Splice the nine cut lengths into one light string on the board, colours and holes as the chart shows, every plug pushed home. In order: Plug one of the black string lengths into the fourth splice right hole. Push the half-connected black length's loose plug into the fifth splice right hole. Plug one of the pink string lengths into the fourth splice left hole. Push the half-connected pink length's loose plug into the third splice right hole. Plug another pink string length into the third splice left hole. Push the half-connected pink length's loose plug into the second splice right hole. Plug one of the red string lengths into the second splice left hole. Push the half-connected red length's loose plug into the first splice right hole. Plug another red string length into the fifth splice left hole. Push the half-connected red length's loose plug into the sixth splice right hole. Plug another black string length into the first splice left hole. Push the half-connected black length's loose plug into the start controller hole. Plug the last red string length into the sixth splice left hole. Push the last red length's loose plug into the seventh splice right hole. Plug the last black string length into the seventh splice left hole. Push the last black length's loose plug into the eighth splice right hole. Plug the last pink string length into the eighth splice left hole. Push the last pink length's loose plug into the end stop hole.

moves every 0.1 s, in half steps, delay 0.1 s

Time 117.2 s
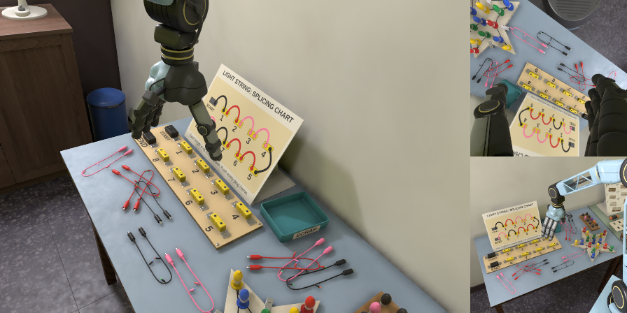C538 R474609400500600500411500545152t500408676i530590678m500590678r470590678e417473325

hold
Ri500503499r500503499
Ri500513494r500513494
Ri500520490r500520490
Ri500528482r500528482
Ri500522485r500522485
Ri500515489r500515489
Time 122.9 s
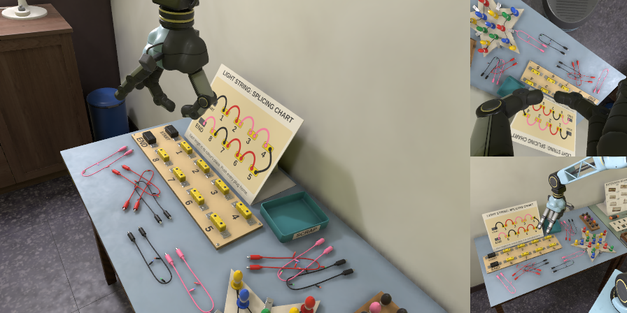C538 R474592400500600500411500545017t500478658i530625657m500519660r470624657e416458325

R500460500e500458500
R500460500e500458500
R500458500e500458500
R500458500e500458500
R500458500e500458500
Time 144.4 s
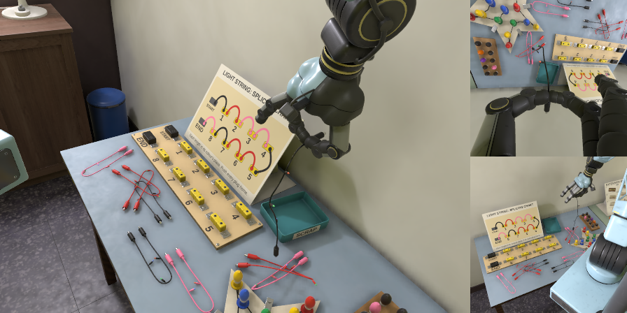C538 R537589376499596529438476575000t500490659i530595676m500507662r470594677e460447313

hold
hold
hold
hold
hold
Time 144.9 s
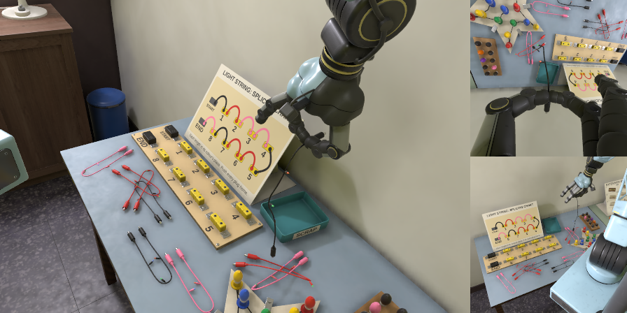C538 R537589376499596529438476575000t500490659i530595676m500507662r470594677e460447313

hold
hold
hold
hold
hold
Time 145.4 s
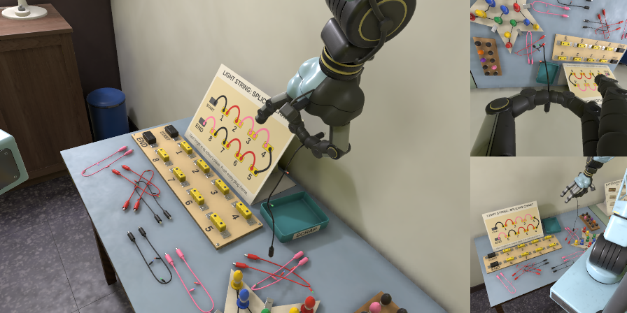C538 R537589376499596529438476575000t500490659i530595676m500507662r470594677e460447313

hold
hold
hold
hold
hold
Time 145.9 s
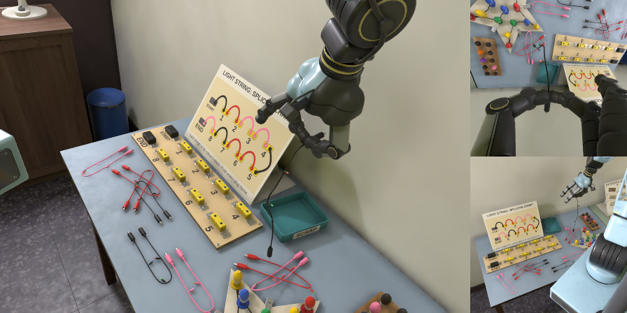C538 R537589376499596529438476575000t500490659i530595676m500507662r470594677e460447313

hold
hold
hold
hold
hold
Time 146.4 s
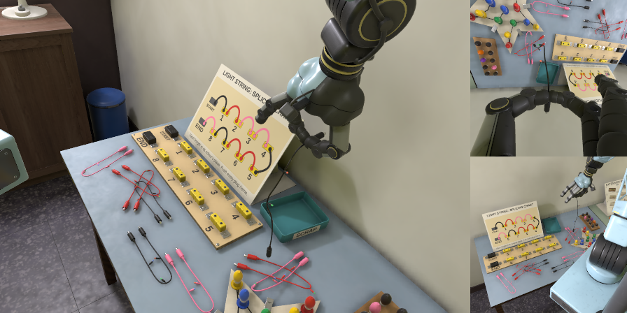C538 R537589376499596529438476575000t500490659i530595676m500507662r470594677e460447313

hold
hold
hold
hold
hold
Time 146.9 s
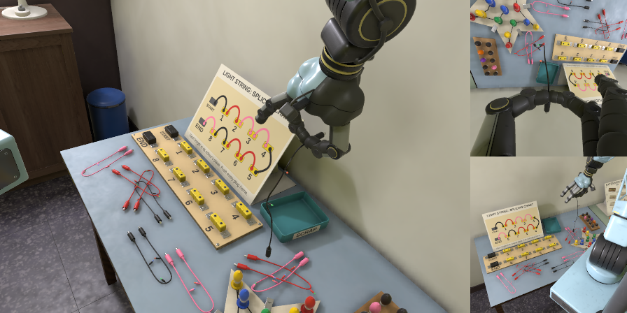C538 R537589376499596529438476575000t500490659i530595676m500507662r470594677e460447313

hold
hold
hold
hold
hold
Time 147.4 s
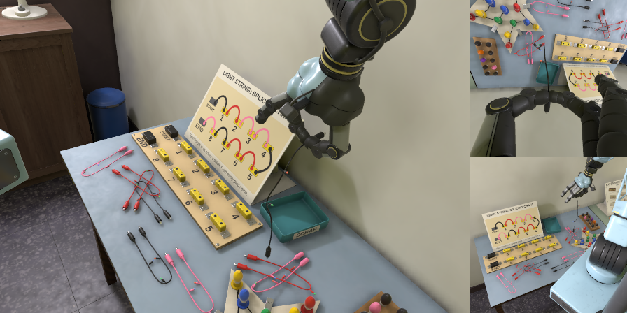C538 R537589376499596529438476575000t500490659i530595676m500507662r470594677e460447313

hold
hold
hold
hold
hold
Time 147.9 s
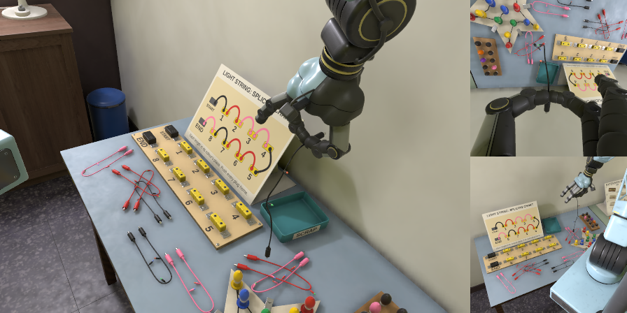C538 R537589376499596529438476575000t500490659i530595676m500507662r470594677e460447313

hold
hold
hold
hold
R498490500494488489500
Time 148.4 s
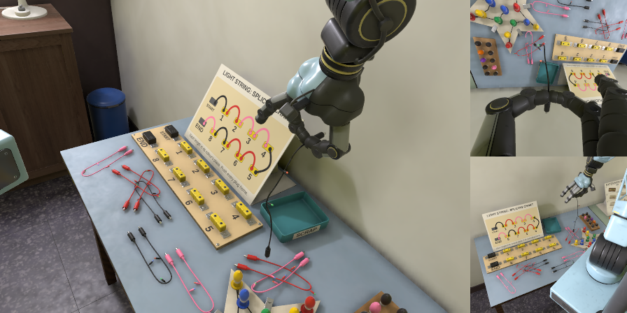C538 R537589376499596529438476575000t500490659i530595676m500507662r470594677e460447313

R498482500487474478500
R495484503480466472500
R495492503477462470500
R497496503473460469500
R497498503471460469500
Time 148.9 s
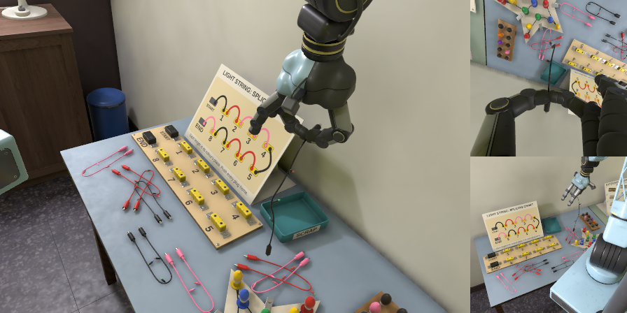C538 R536586376514598516417502556000t500490659i530595676m500507662r470594677e453441321

R493498504470464474500
R495498503471468478500
R496498501471468480500
R496500501471470480500e480490549
R496500501471470482500
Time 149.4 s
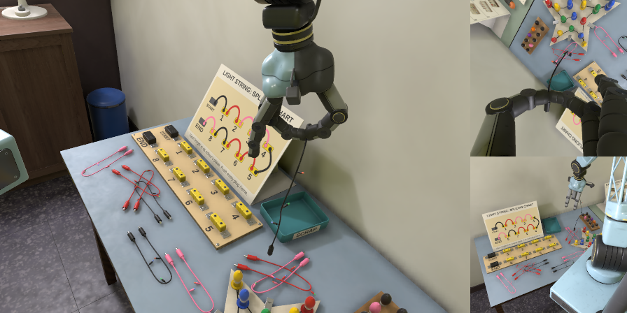C538 R536586376533595499408532521000t500490659i530595676m500507662r470594677e445436337

R496500501470472482500
R497502503468472484500
R495500503464472485500
R496502499460470484500
R496502501455466483500
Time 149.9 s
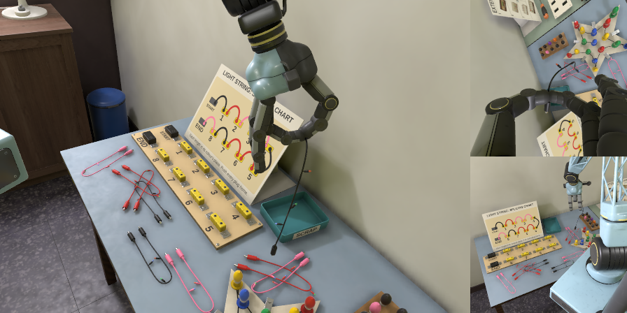C538 R535586376548586483413546483000t500490659i530595676m500507662r470594677e441435350

R497502503452466484500
R497500503450470484500
R497502503448472487500
R497508503446474489500e529532551
R497520503447476491500e541542559
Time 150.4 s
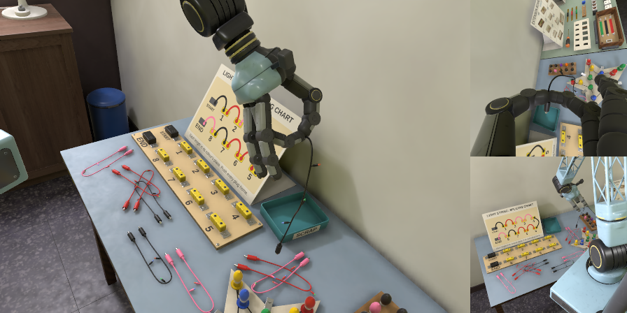C538 R534586376566567466430537439000t500490658i530595676m500507662r470594677e443438363

R498536500447478491500
R498550500447480493500
R497562503449482492500
R496568501454486494500
R498572500458490497500
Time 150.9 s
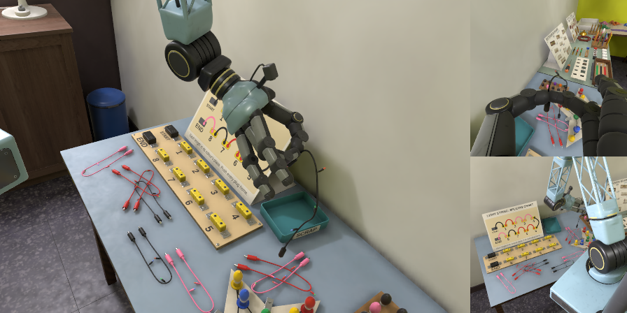C538 R534598376577544454447505415000t500490658i530595676m500507662r470594677e456454383

R497578503465492497500e549604577
R495584505471494498500e546608572
R491586508481496498500e527602576
R489582515491498498500t500516489i500499500m500473480e513590569
R482578522t500517488m500471478e511580553
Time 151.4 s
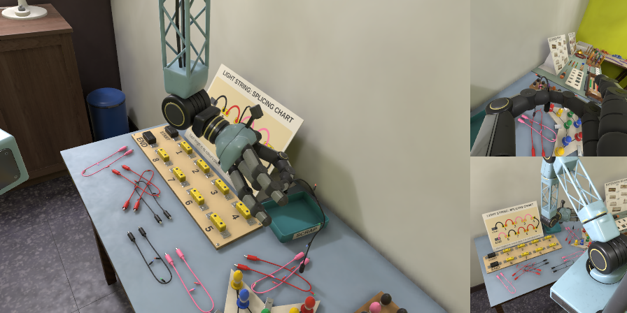C538 R533620377581530449452483414000t500490658i530595676m500507662r470594677e468481404

R478576529m500472479e511574543
R477574538t500513491i500498501m500477484r500497501e506572540
R478568548t500510493i500496502m500482488r500495502e500568539
R478560558t500509494i500498501m500484490r500497501e494560538
R482552569i500501500r500501500e489554535
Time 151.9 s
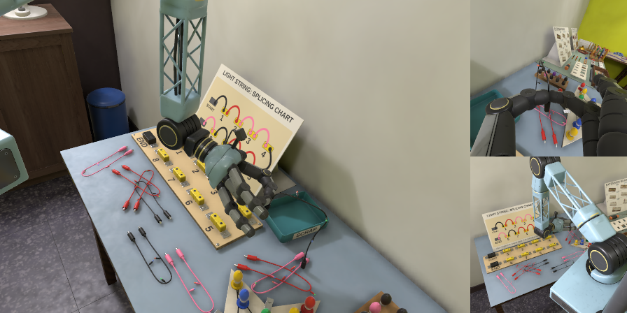C538 R527639387581529448452482414000t500490659i530591678m500507662r470591678e470502417

R486546577i500502499e485546534
R485542583i500502499r500503499e484546532
R487540581i500502499e486546530
R490542568e485548528
R494546550e489546523
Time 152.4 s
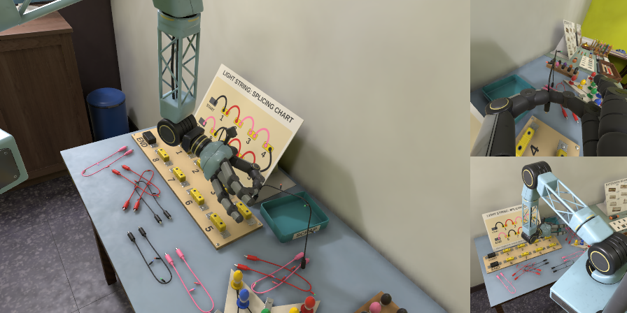C538 R523652408580529448451482415000t500490659i530593677m500507662r470594677e466516426

R497550531m500483489e496552517
R497542517e500542510
hold
R500504500m500484490
R500500500500498502500
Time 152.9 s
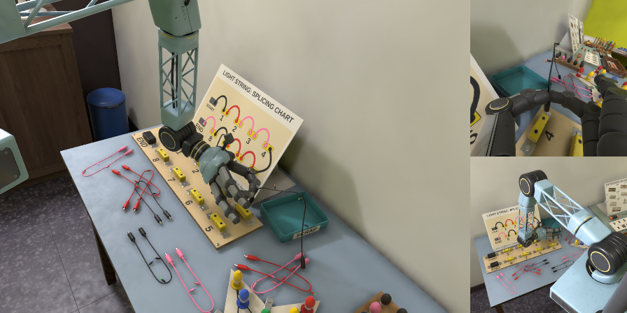C538 R523661415581529448451482414000t500490659i530594677m500507662r470594677e465527430

R500500500
hold
hold
hold
hold
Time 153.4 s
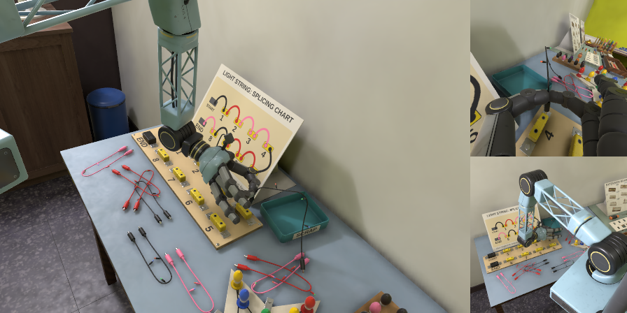C538 R523661415581530449452482414000t500490659i530594677m500507662r470594677e465526430

hold
hold
hold
hold
hold
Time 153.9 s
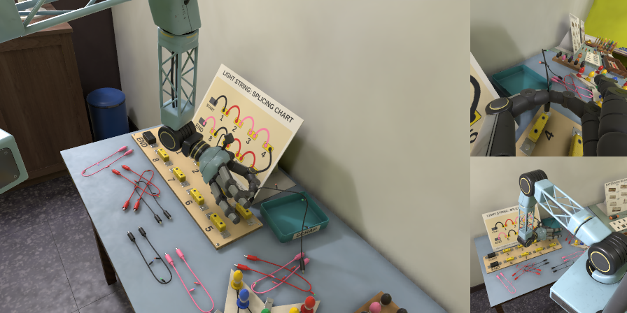C538 R523661415581530449452482414000t500490659i530594677m500507662r470594677e465526430

R500500500500500498500
hold
hold
hold
hold
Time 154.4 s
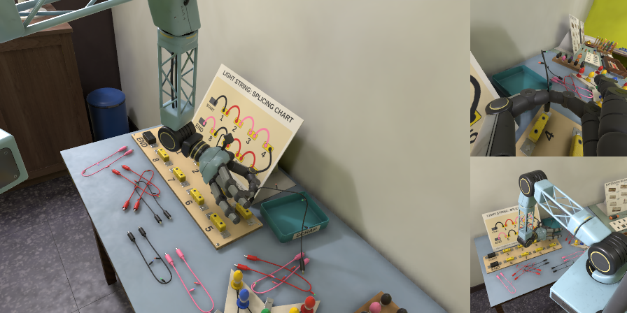C538 R523661415581529449452482414000t500490659i530594677m500507662r470594677e465527430

R500510502
R499520504
R498522502
R498518502
hold
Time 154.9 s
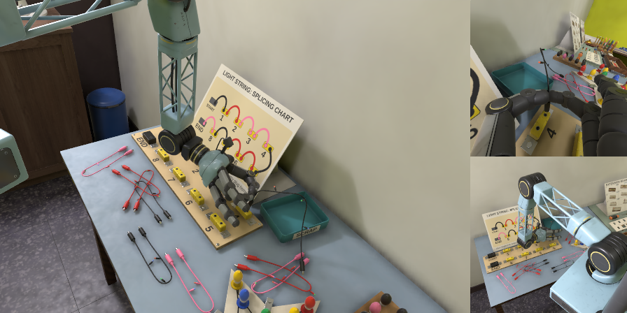C538 R523665415581529449452482414000t500490659i530594677m500507662r470594677e464530431

hold
R500500500
hold
hold
hold
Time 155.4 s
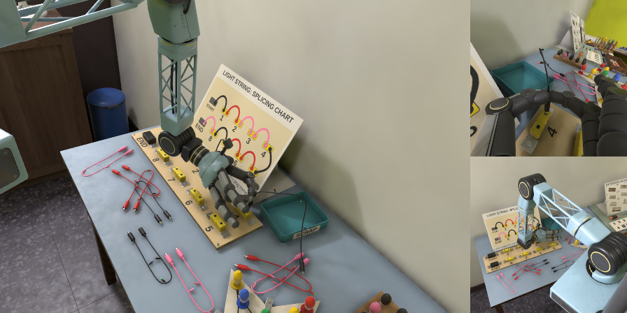C538 R522666415581529449452482414000t500490659i530594677m500507662r470594677e464531432

hold
R500500502
R500502502
R500506498
R501508496
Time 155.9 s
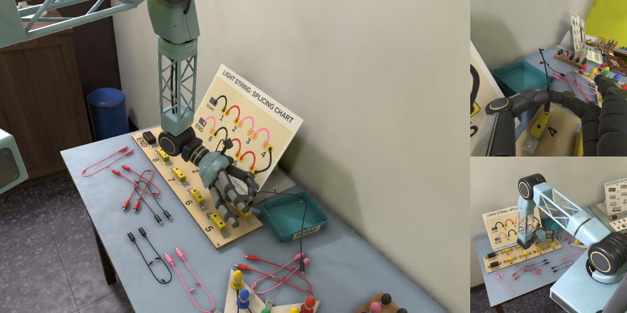C538 R522666416581529449452482414000t500490659i530594677m500507662r470594677e464532432

R503508497
R502506500
R502504498
R498504498e507502494
R492504500t500511493m500482488r500501499
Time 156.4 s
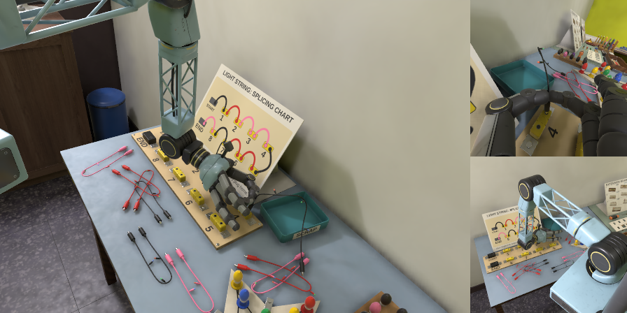C538 R523668415581529449452482414000t500490659i530594677m500507662r470594677e464533432

R490502500t500512492m500479486
R488502501t500514490m500477483
R488504501t500515489m500474481
R488506501t500517488m500472479
R488508501t500518487m500471477
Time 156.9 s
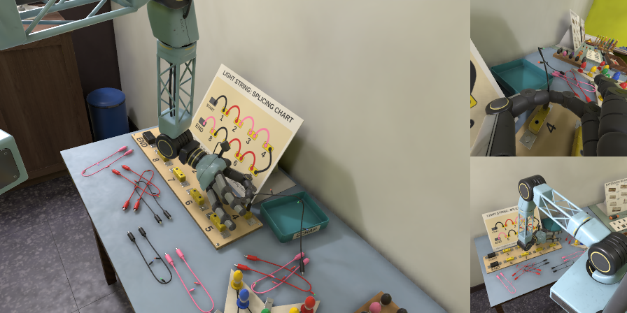C538 R521668415581529449452482414000t500490659i530594677m500507662r470595676e464534432

R492510502
R496514501
R500516500m500471478
R500514498
R498512498
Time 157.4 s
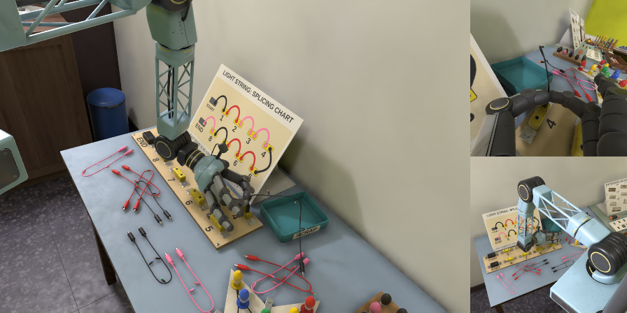C538 R520669415581529449452483414000t500490658i530594677m500507662r470595676e464535433

R500514498
R500518498
R500500500
Rt500517488
hold
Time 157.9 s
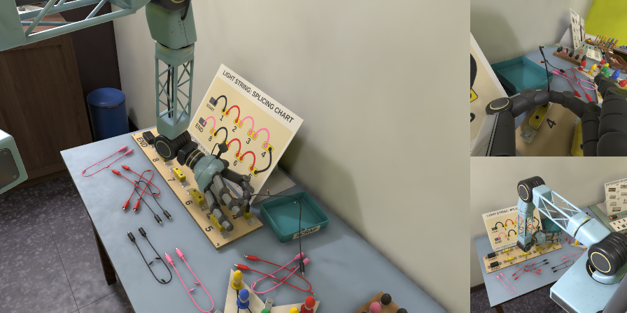C538 R520669415581529449452482414000t500490658i530594677m500507662r470595676e463535433

hold
hold
R500502500
R498502498t500515489i500503498m500474480r500503499
Rt500505494i500515492m500488489r500513493
